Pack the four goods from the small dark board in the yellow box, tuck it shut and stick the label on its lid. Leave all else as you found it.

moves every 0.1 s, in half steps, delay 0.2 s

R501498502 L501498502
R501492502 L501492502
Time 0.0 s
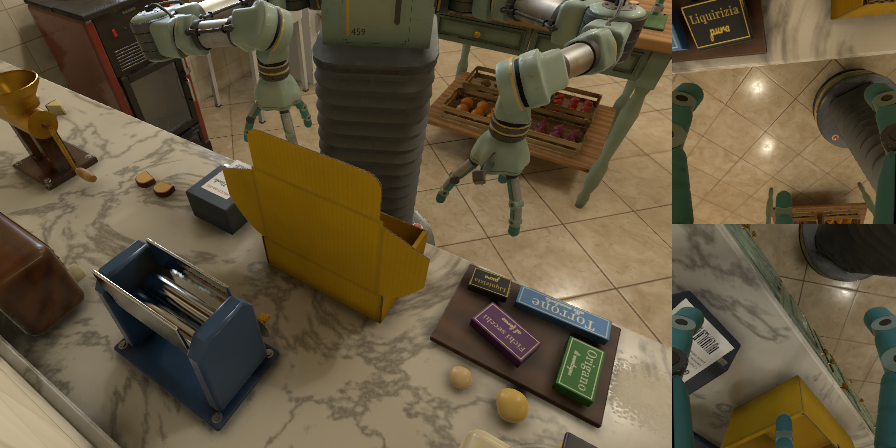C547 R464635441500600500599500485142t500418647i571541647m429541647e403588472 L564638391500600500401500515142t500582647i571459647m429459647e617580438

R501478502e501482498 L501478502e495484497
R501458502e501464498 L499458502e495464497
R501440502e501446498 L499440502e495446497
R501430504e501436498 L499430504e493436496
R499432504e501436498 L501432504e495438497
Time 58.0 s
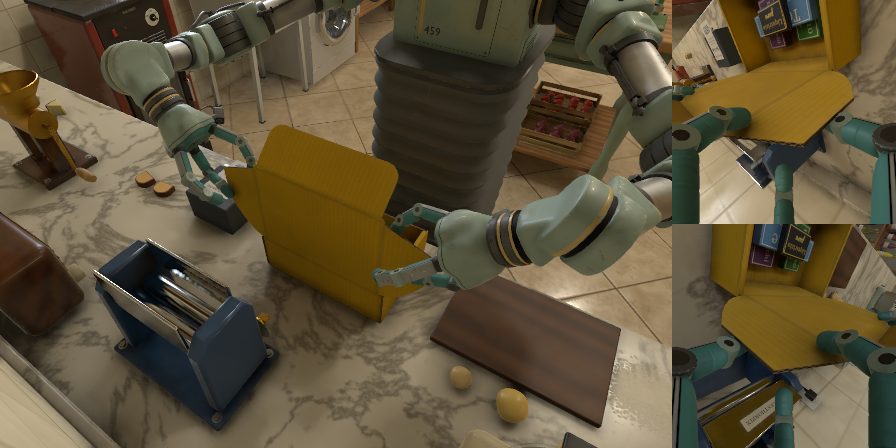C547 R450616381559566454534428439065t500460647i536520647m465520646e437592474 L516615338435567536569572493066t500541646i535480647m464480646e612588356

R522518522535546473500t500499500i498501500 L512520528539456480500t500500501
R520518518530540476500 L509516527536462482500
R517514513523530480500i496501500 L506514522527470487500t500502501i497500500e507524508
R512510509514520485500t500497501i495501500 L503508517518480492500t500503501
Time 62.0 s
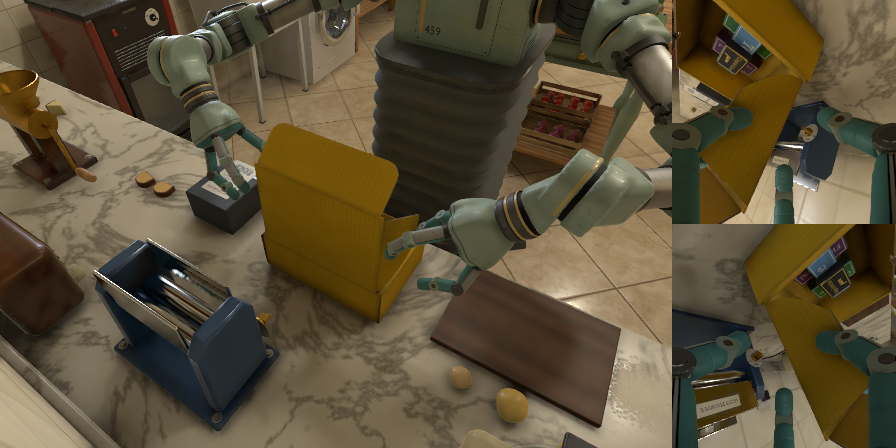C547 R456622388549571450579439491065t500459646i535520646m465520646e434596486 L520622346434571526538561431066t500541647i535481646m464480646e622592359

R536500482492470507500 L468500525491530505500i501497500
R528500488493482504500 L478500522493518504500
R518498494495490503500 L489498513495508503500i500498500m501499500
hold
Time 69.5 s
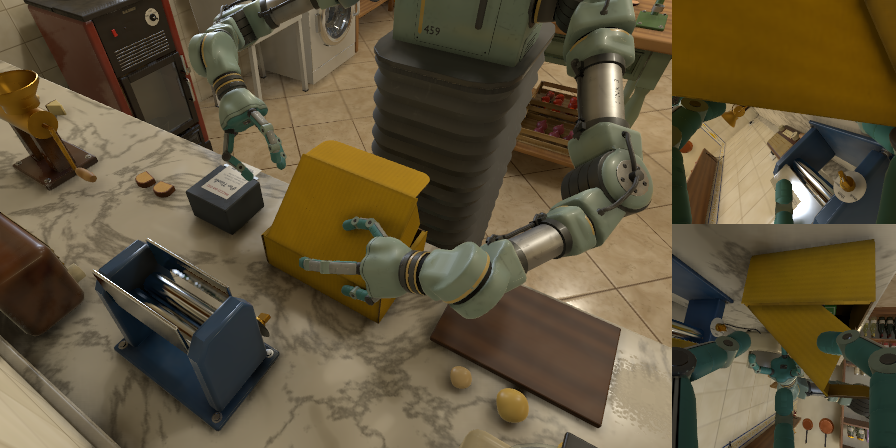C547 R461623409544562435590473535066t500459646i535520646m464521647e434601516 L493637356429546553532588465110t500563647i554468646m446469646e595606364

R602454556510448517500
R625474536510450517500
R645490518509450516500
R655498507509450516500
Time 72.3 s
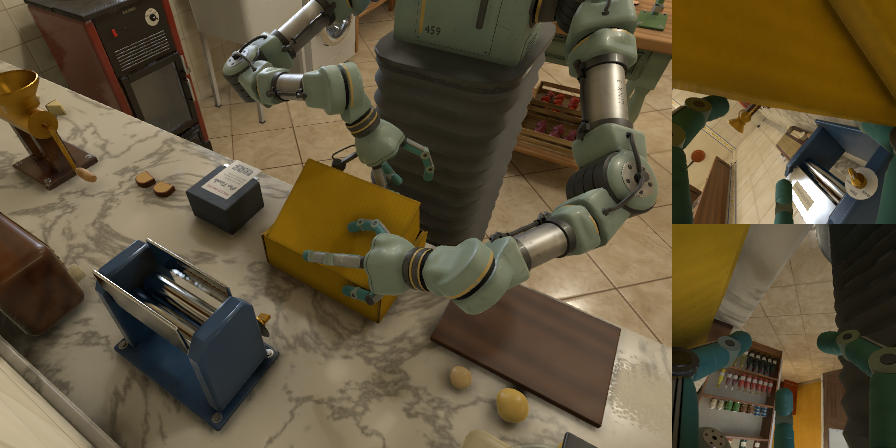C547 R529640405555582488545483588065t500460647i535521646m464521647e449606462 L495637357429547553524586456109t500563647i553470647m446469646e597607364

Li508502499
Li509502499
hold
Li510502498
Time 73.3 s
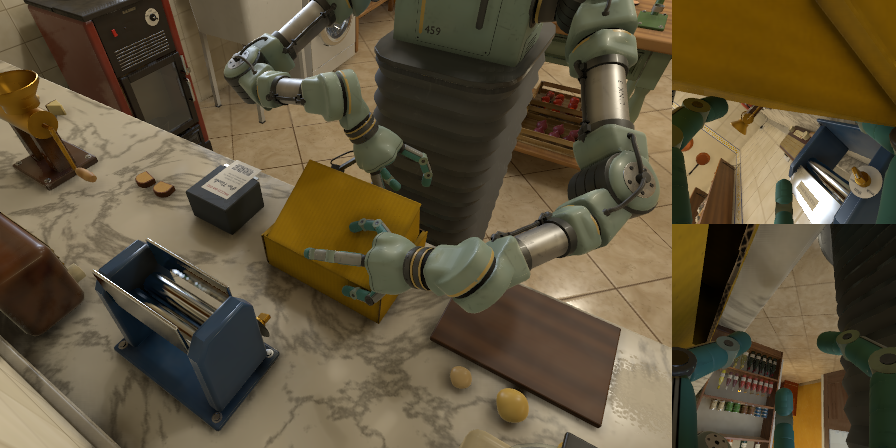C547 R528642404555582488545483588066t500459646i535521646m464521647e449607462 L495637358429547553521585453109t500563647i553469647m446469646e597607364

R499510503 L510504508490508506500i511502499
R499508503 L508504509490508506500i512503498
R500508504 L508504509490508506500
R502506508 L508504509488508507500
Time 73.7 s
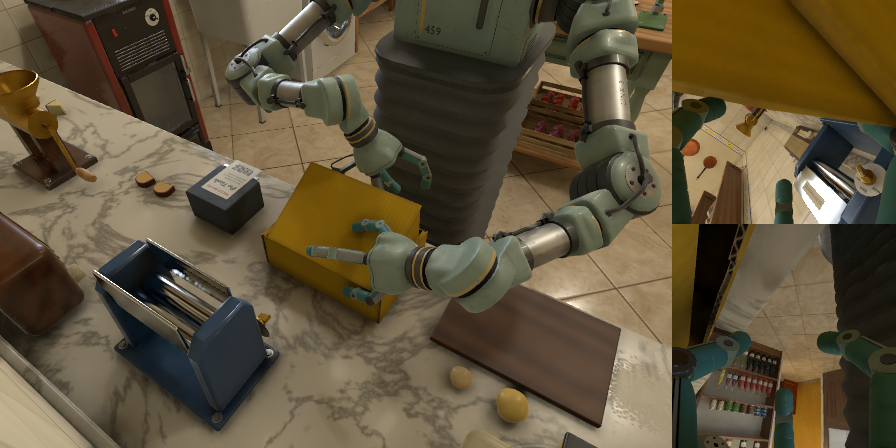C547 R528644405556582488544482588066t500459647i535521646m464521647e450609463 L496637358429547553517584448110t500563647i553467647m446469646e598608364

R506504515 L510504508488508507500
R513500522500500500500 L510506508488508507500i513504498
R518498527t500498500 L510506508487508510500
R518496527 L511506510485510511500i512505499
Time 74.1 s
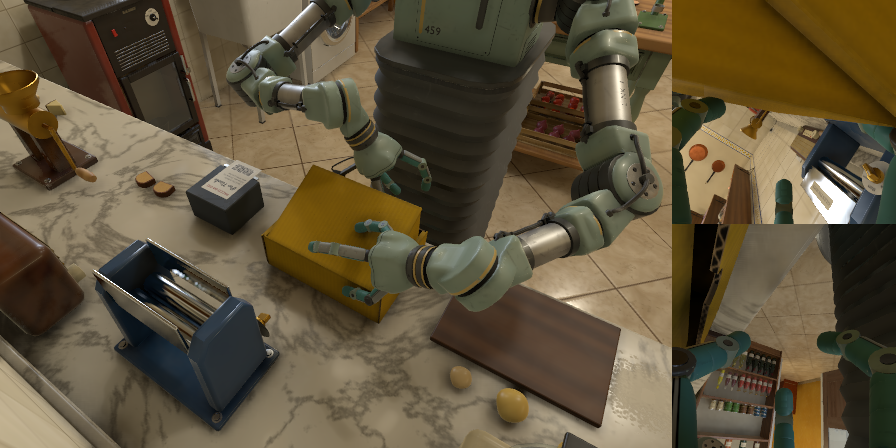C547 R529646406556582488544482588066t500459646i535521646m464521647e450610464 L496638359429547553513582444110t500563647i553467646m446469646e599608364

R516498523t500501500 L511504510482510513500
Rt500502500 L512504509480512514500i506504499
R505498509 L512506509479512515500i504503500
L513506511479514515500i502503500
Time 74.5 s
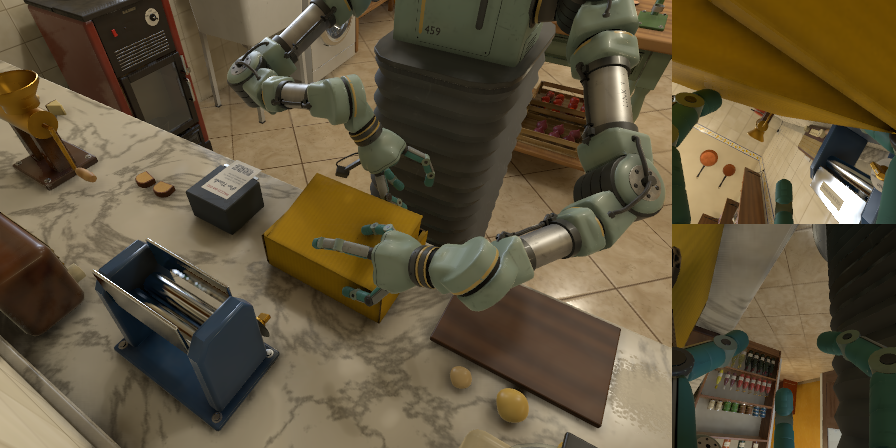C547 R531646410556582488544482588067t500457646i535521646m464521647e450611465 L498639360429547553505578438114t500563647i561469646m446469646e601609364

L513506511479514515500i501503500
L512506509479514515500i501503500
L512506509479514515500i500501500m501501500
L511508507480512514500t500496500i494502501m506504501
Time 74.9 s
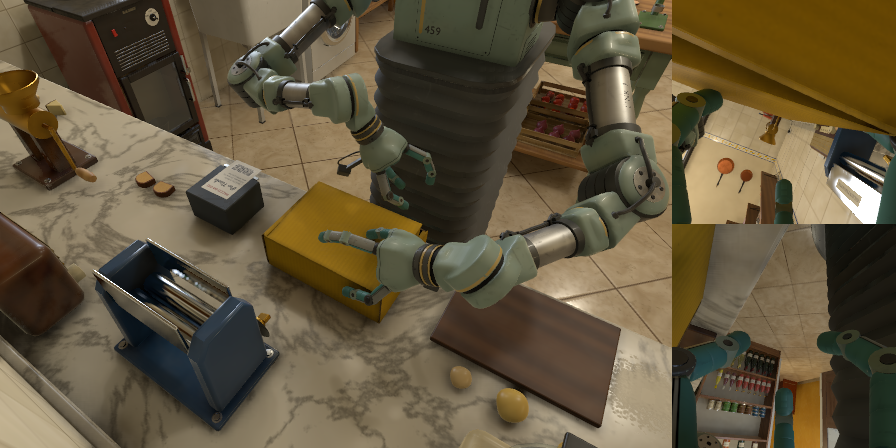C547 R532646410556582488544482588066t500459647i535521646m464521647e450611465 L499640362429547553495571430113t500563647i559469646m446469646e603610365

L510506506482510513500t500493500i490504501m510506501
L507506505487508510500i493505501
L505502504490506506500i497506500m504502500
Lt500497500i502505500m500499500
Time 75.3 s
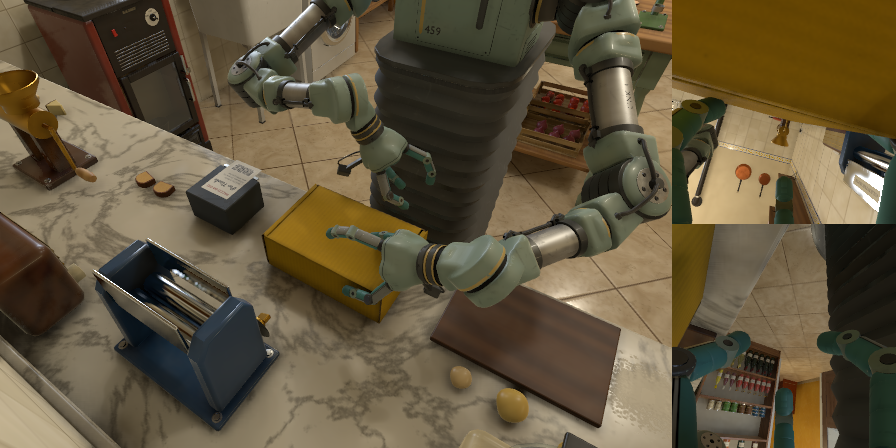C547 R532646410556582488544482588066t500459647i535521646m464521647e450611465 L501641362429547553486564425104t500561646i552466647m451472647e605611365

Lt500498500i504504500m498498500
Lt500499500i505503500m497498500
Li506503500m497499500
hold
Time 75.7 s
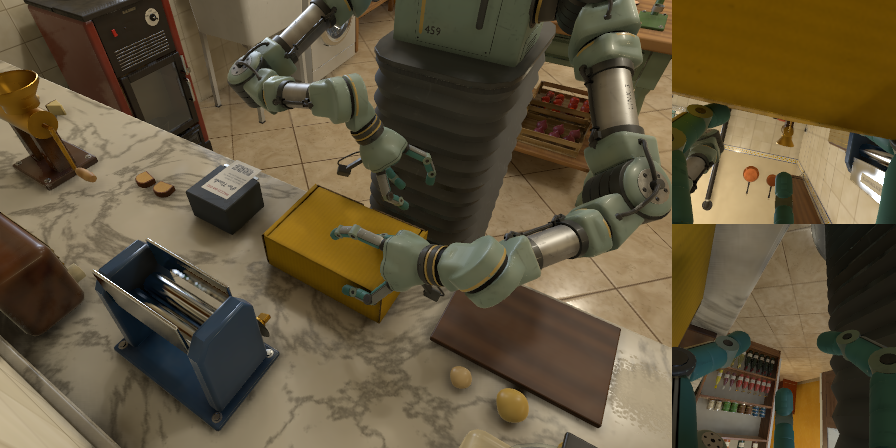C547 R532646410556582488544482588066t500459647i535521646m464521647e450611465 L501641363430547553482561423100t500561646i547466647m453472647e605611365

Lt500499501m498499500
Li507502500
hold
R500496504 Lt500499500
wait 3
R491494505501504497500t500504500i497498501m504498500 L502496503m499499500
R478490510503508494500t500512500i490494501m511494500 L501492502
R455482522509518488500t500512500 L500478500
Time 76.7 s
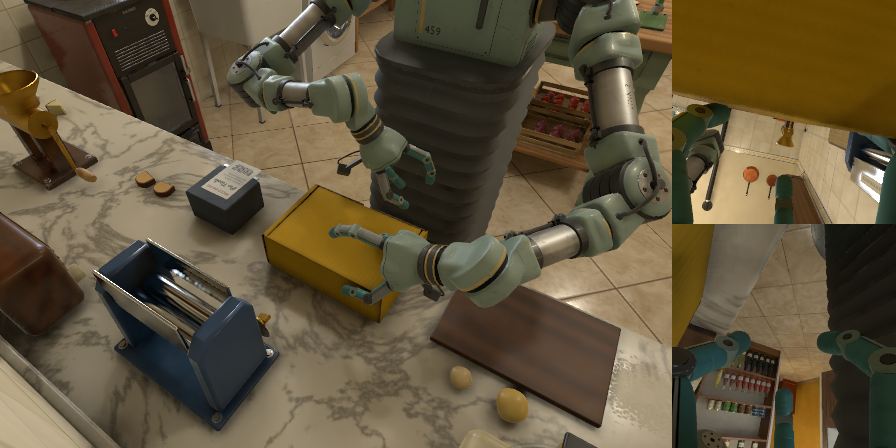C547 R531646410556582488544482588066t500459647i535520646m465520647e450611466 L501641362430547553482561422102t500561647i547466647m450471647e605611365

R433472532514526480500t500512500i489494500m511494500 L499464498t500498500i504503500m501501500
R409464542520536475500t500504499i494497498m505497498 L499446498t500493500i495506500m508505500
R390460550523542468500t500512496i484491493m516491493 L497434499497502499500t500489500i489508500m513508499
R379460554525548464500t500502499i497498499m503498499 L494434501494504497500t500497500i499501500m500500499
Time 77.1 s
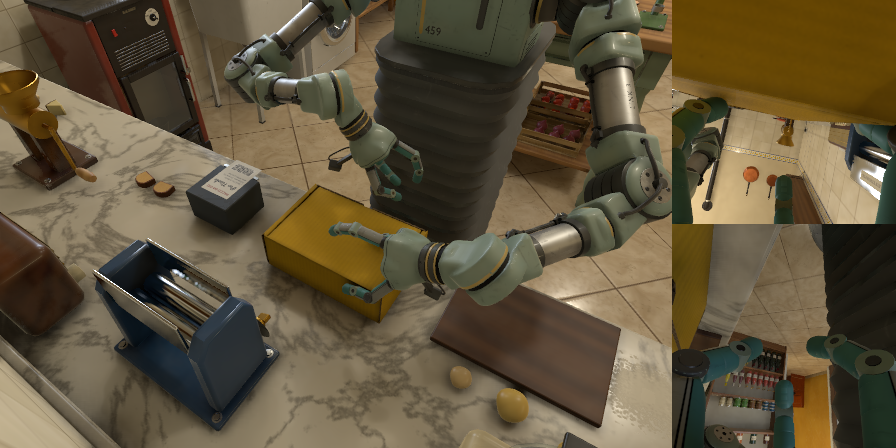C547 R524643413561578487552474582039t500473647i524514647m476514647e444611477 L501638362430547553482560422103t500560647i552469647m450471647e605609364

R375466556527552463500t500509497i489494496m511494496 L493442504486508492500t500493500i496502500m503502500
R373472556529554462500t500497502i505503503m495503503 L489458504479514487500t500494500i491505500m508505500
R372478554531556461500t500502500i497498500m503498500 L487474505469520483500t500492500i491505500
R372484554530558460500t500495502i507503503m493504503 L483486507465524479500t500489500i490506500m511506500
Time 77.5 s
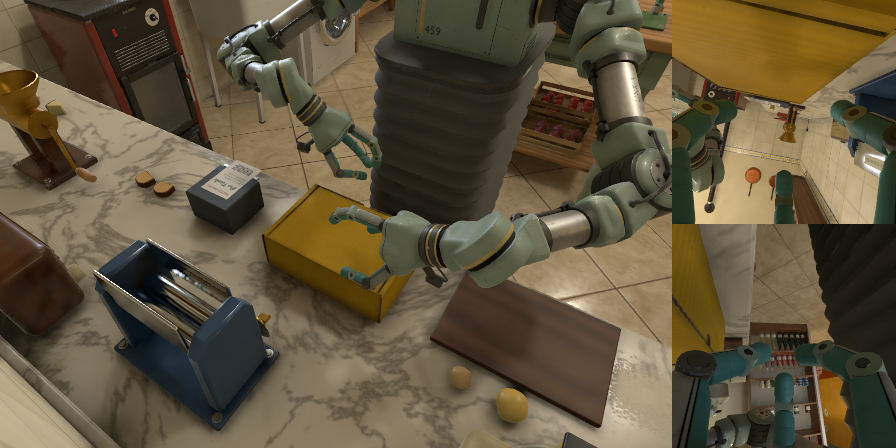C547 R505637421570568479564452560019t500481644i514509643m486508643e437609501 L500629362432552552482557420086t500551647i545474647m457475647e603602361

R372488554530558460500t500497502 L483492507461524477500t500488500i489506500m511506500
R374498555531560459500 L483496507460524475500t500487500i489507500m511506500
R377508555531560459500m498501501 L484498509460526475500t500487499i489507499m505503499
R383524554533560458500 L486498508460526475500t500494499i494504499m504502499
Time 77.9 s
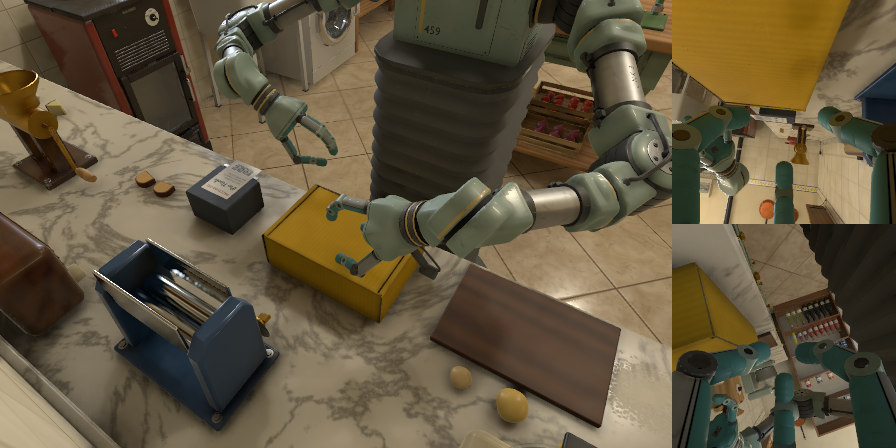C547 R487634429575557468566432533028t500477646i519511646m481511646e436606518 L498627362444566550478546414061t500539647i534480647m469482647e597594359

R387536552531560459500 L486498508460526475500i497501499
R393544546530558460500 L485498506460526475500t500497499i495503498m507504498
R399546541527554463500 L483498507457526474500t500498500i499501500m501501500
R410542532522544471500 L484498509458526476500t500498500i497502500m502501500
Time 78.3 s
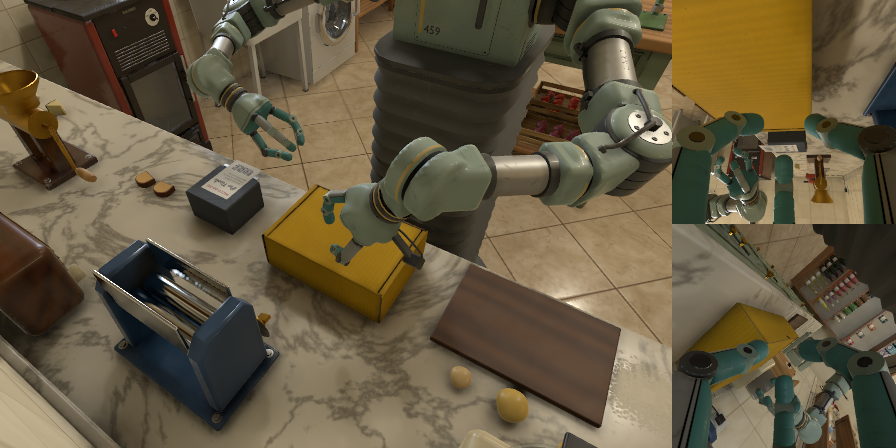C547 R465638438573546450550414495032t500476647i521512646m479512646e438600536 L495628364463585538469527409041t500529646i524486646m476486646e585581358

R423536522516532479500 L484500509458526476500t500500501i501499501m498499501
R442528511509518488500 L484500509460524475500t500498500i497502499m503501500
R460518503 L486500508460524475500t500500501i501499501m498499501
R477510500 L486498508464522477500i501499500
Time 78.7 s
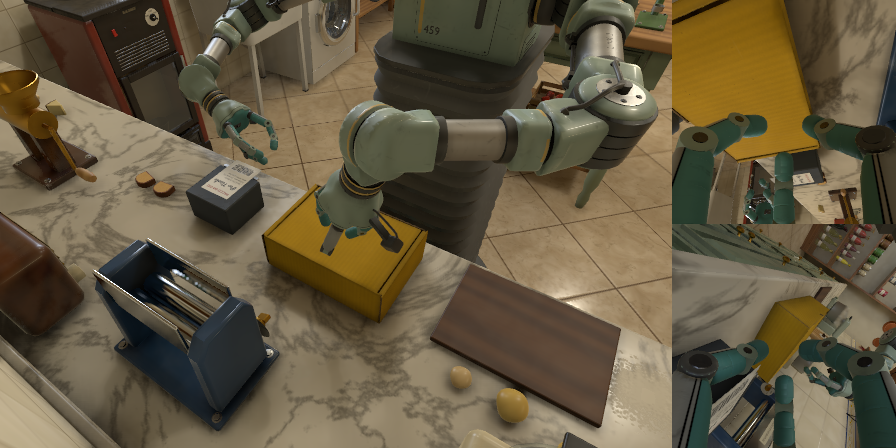C547 R451644442567541439533409476032t500476647i521512646m479512646e439600540 L493629364478595523460513409036t500527646i522487646m478487646e576574360

L489498509467522480500t500501500
L492498507475516485500
R503498501 L497498506482512489500
L500498504490506494500
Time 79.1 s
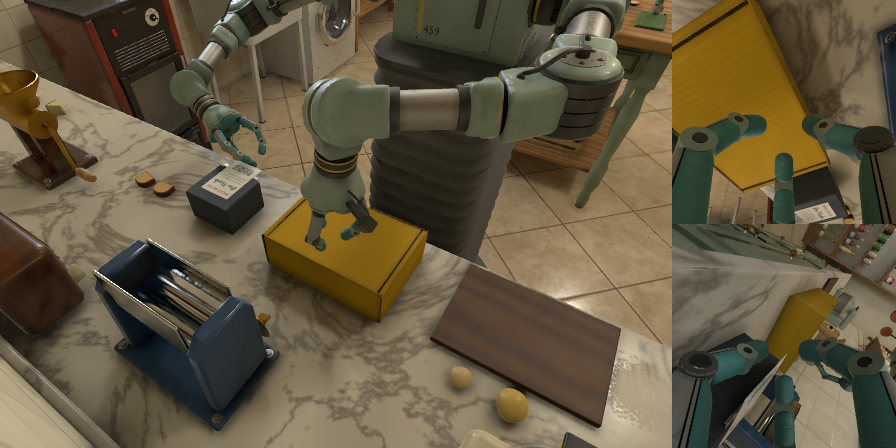C547 R445647442566540437529408473032t500476647i521512646m479512646e439601538 L490629365493600505449501414037t500527647i523487646m477487647e566566364

hold
hold
hold
hold
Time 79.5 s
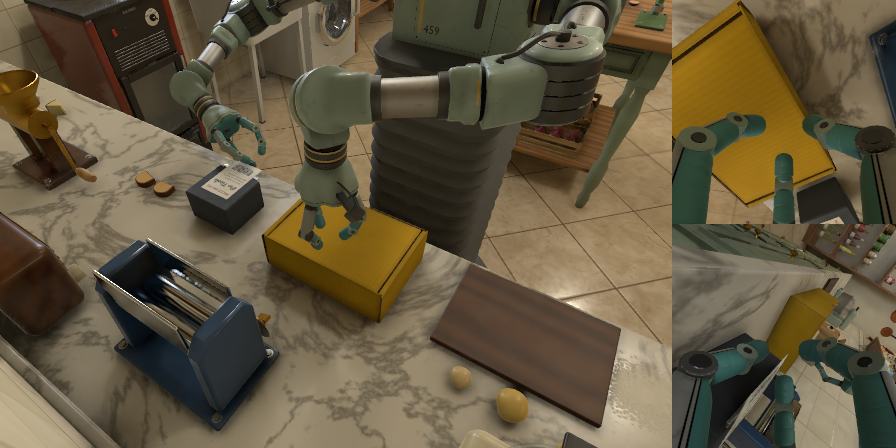C547 R445647442566540437530408473032t500476647i521512646m479512646e439602538 L490629365498600497444496417038t500527646i523487646m477487647e562564366

R503496501
R504496500 L507498500
hold
hold
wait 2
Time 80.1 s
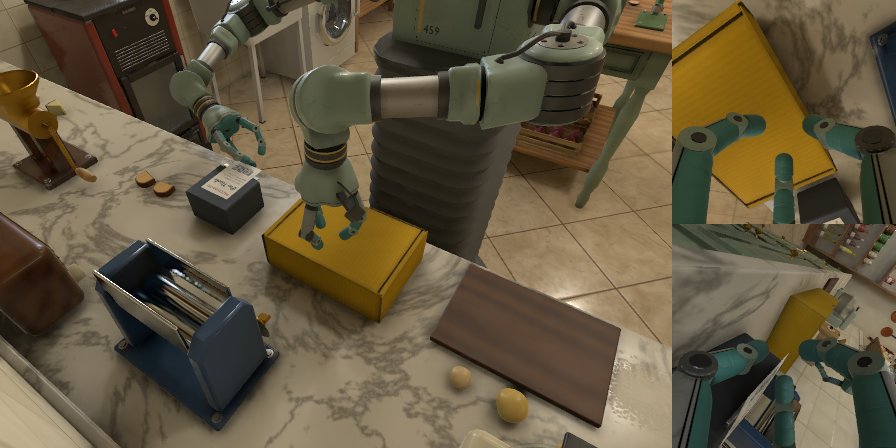C547 R445647442566540437530408473032t500476647i521512646m479512646e439602538 L490629365498600497445496417038t500527646i523487646m477487647e562564366

R501496497
R498496492 L503496501
R493496483502500499500
R489496477t500505499i497499500m503498500
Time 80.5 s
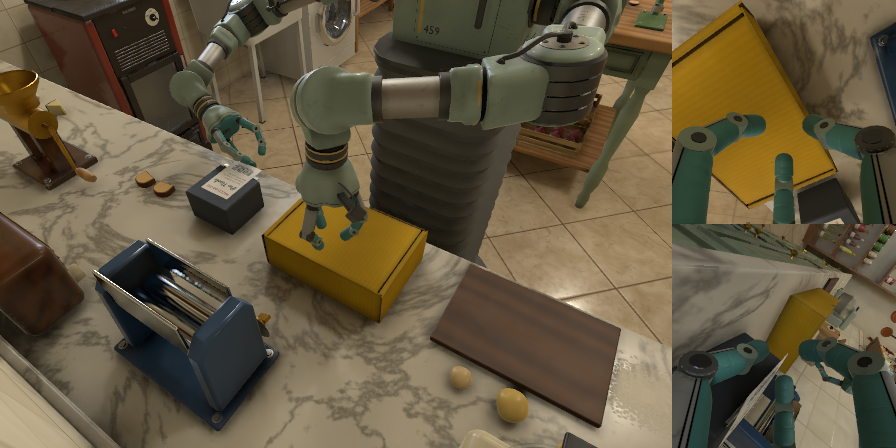C547 R445647442566540437530408473032t500476647i521512646m479512646e439602538 L490630365498600497445496417038t500527646i523487646m477487647e562564366

R487496473t500506499i496498500m504497500
R487498473t500505500
R491498480501502502500t500504500i496498500m504498500
R495498487t500504500i496498500m504498500
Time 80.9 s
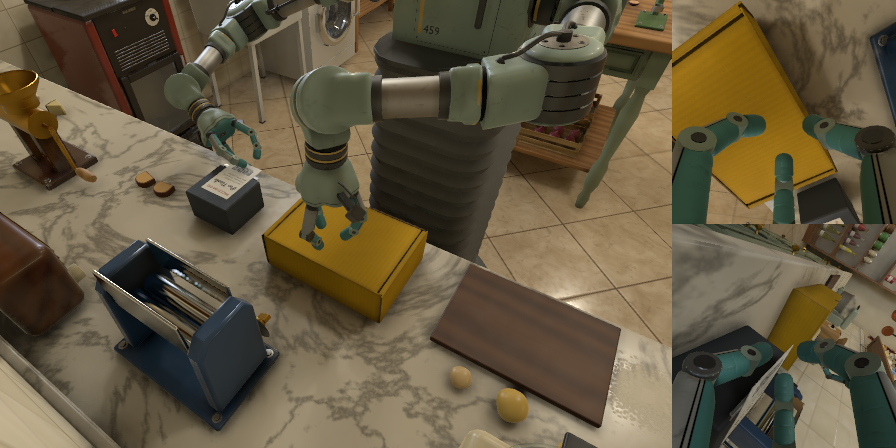C547 R442647438567540437529408472025t500481646i518510646m482510647e439603534 L490629365498600497445496417038t500527646i523487646m477487647e562564366

Rt500505500i496498500m504498500
R500498500t500504500i496498500m504497500
Rt500504500i496498500m504497500
Rt500505500i496498500m504497500
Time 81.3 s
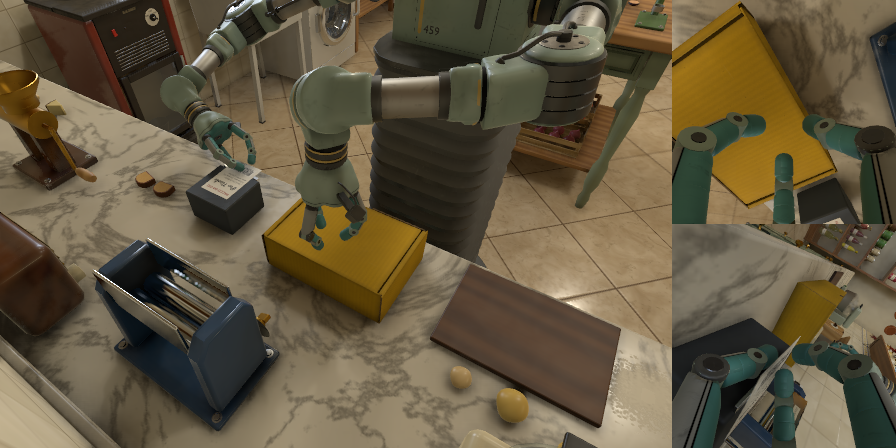C547 R441647436566541437529409472014t500486646i513508646m487508647e438604531 L490629365498600497445496417038t500527646i523487646m477487647e562564366

R503500501i496498500m505498500
Rt500505500i496497500m505497500
Rt500506500i496497500m506496499
R504498500t500501499i495496500m506495499
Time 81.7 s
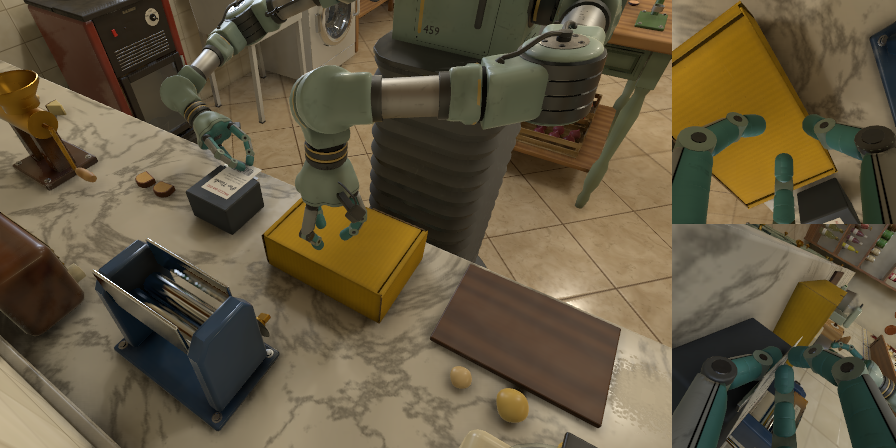C547 R440648436566541437529409472007t500489647i510506647m491507648e438605531 L490629365498600497445496417038t500527646i523487646m477487647e562564366

Ri494496499
Rt500508496i493495495m508493495
R504494500t500514494i488492491m513490491
R503486501t500518491i484489487m517488486
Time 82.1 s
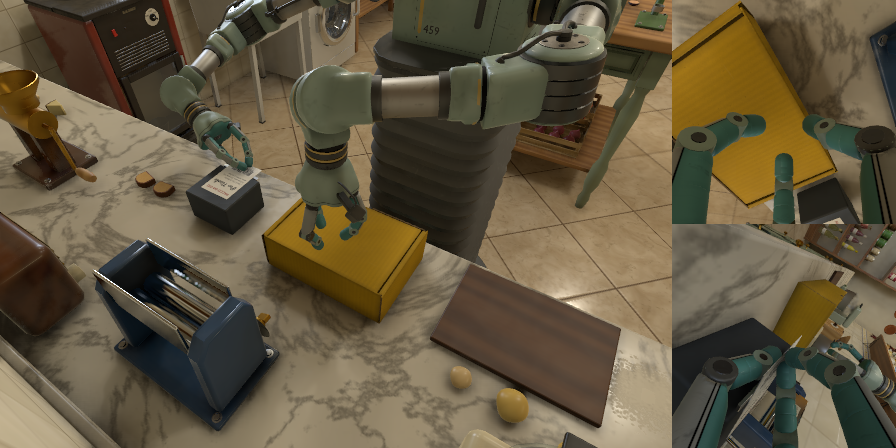C547 R441647436566541437529409472003t500489648i507505648m494506648e438605531 L490629365498600497445496417038t500527646i523487646m477487647e562564366

R504474500
R503466501t500513493
R504458502
R504452502i485491490m515489489
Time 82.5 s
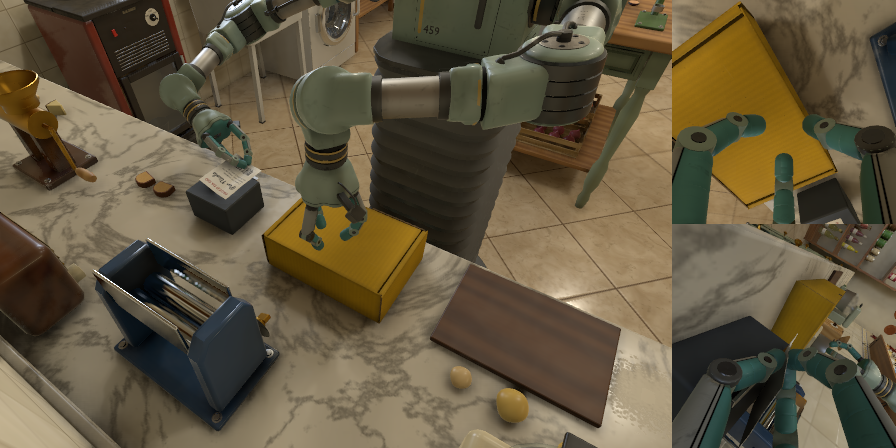C547 R441645436566541437529409471000t500493646i506504646m495505647e438603531 L490629365498600497445496417038t500527646i523487646m477487647e562564366

R504448502
R503444501
R504442500
R503444501
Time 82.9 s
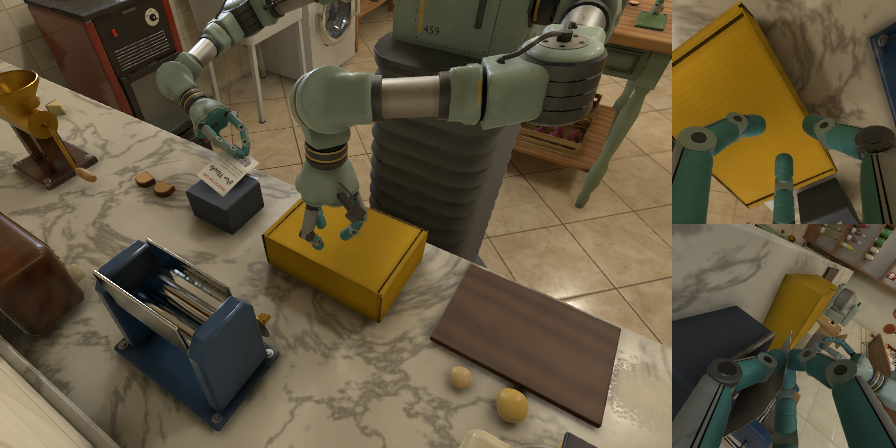C547 R441637436566541437529409471000t500493646i506504646m495505647e437599533 L490629365498600497445496417038t500527646i523487646m477487647e562564366

R503454501
R503466501
hold
hold
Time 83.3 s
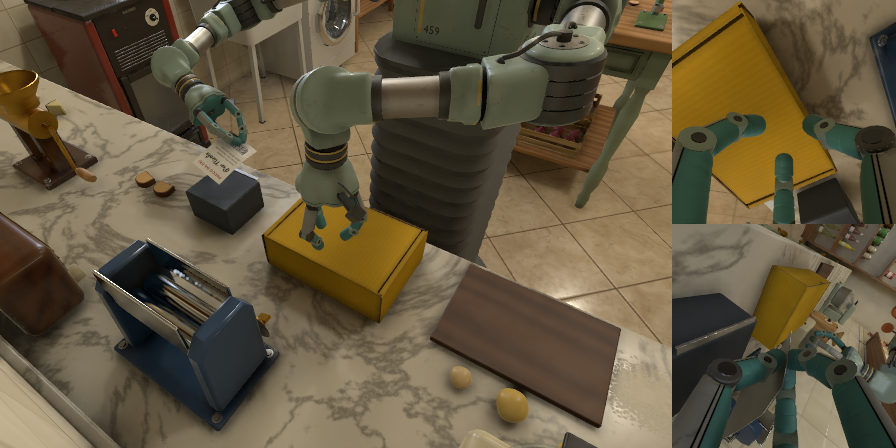C547 R441630436566541437529409471000t500493646i506504646m495505647e436596534 L490629365498600497445496417038t500527646i523487646m477487647e562564366

hold
hold
R515496494500498500500
R528496484501498502500
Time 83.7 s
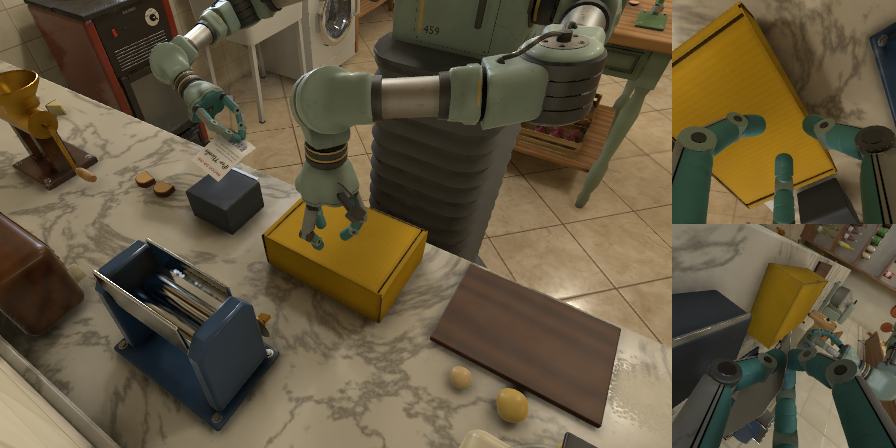C547 R441629436566541437529409471000t500493646i506504646m495505647e436596534 L490629365498600497445496417038t500527646i523487646m477487647e562564366

R549496465502496503500
R568496449503494505500
R583496435504494507500
R592496428504494507500
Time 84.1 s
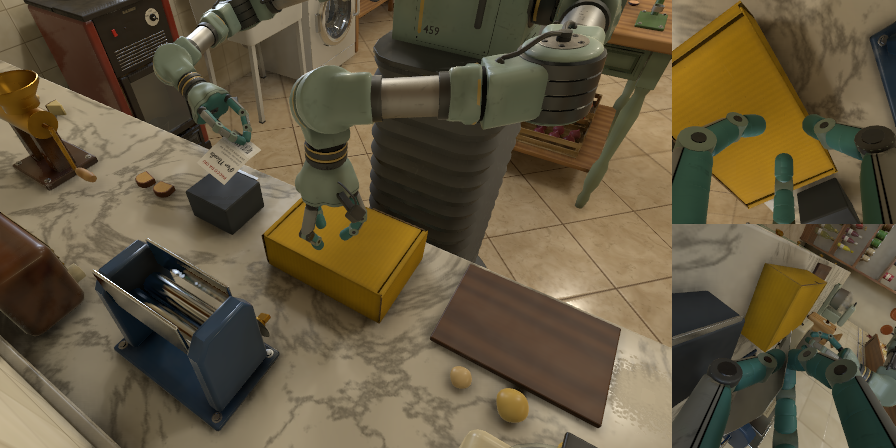C547 R445629433566542438531409471000t500493646i506504646m495505647e436596533 L490629365498600497445496417038t500527646i523487646m477487647e562564366

R596494426507494508500
R597496425507492508500
R597494425505492509500
R597496425504492507500e503534410
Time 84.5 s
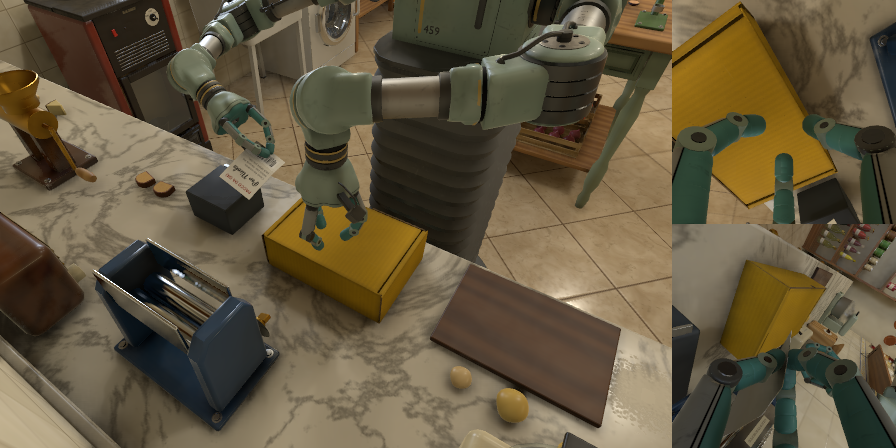C547 R461629420567547443536412469000t500493646i506504646m495505647e435602523 L490629365498600497445496417038t500527646i523487646m477487647e562564366

R597494425504492507500e507532405
R597496425507492508500e509528400
R597494425505492509500
R595498428505494509500
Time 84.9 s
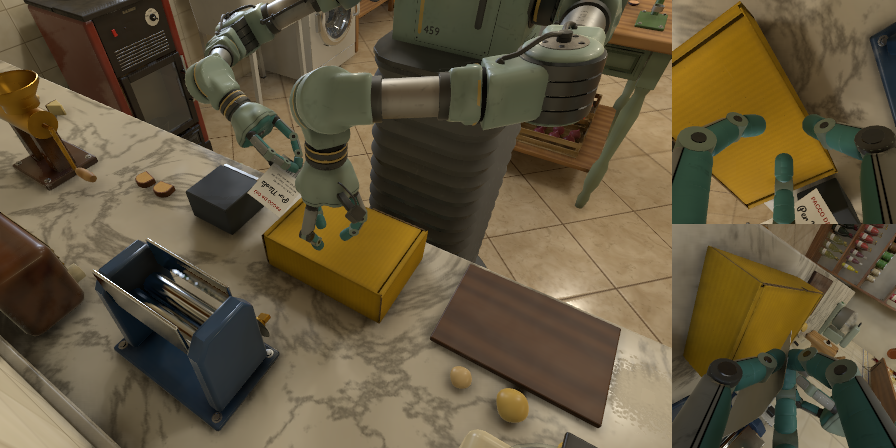C547 R474629409568550447540414469000t500493646i506504646m495505647e435605512 L490629365498600497445496417038t500527646i523487646m477487647e562564366

R591502433504494507500
R583506440
R575514449
R564520458 L504498502
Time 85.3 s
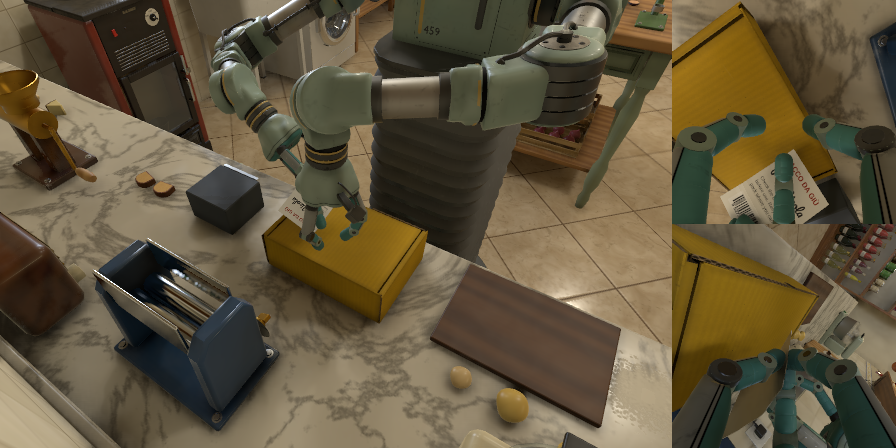C547 R489630397568555451545416468000t500493646i506504646m495505647e437609496 L490629365498600497445496417038t500527646i523487646m477487647e562564366

R555526468 L505500504
R547526473 L503502505
R536526482 L505508509
R522524490501500502500 L504516511
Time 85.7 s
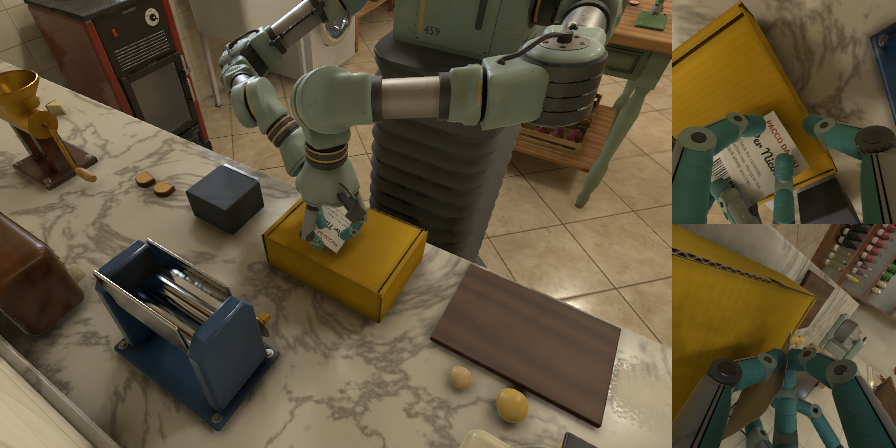C547 R500634390568555452545417468000t500493646i506504646m495505647e442613485 L490630365498600497445496417038t500527646i523487646m477487647e562564366

R511516496 L504524511
R506510499 L504530507500498500500
L503536505
L504538502
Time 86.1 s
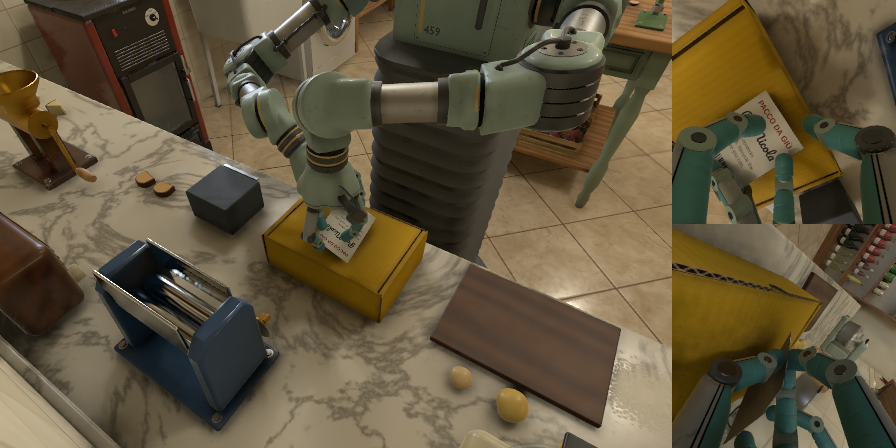C547 R502637388568556452546417468000t500493646i506504646m495505647e444615483 L490633367498600497445497417038t500527646i523487646m477487647e562565366

R503498501 L503538501
L504536500
L503530501
L504524502
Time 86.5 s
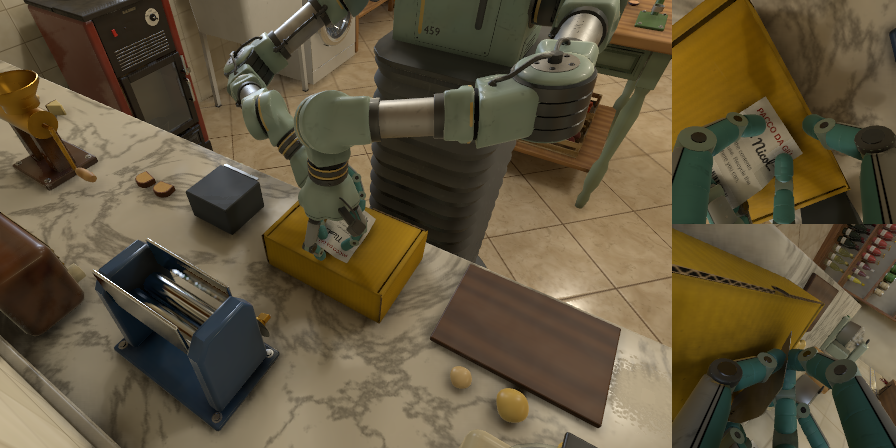C547 R502638388567556452546417468000t500493646i506504646m495505647e444615483 L490640367498600497445497416038t500527646i523487646m477487647e562570367

L504518502
hold
Rt500514492 L506512499m500499501
hold
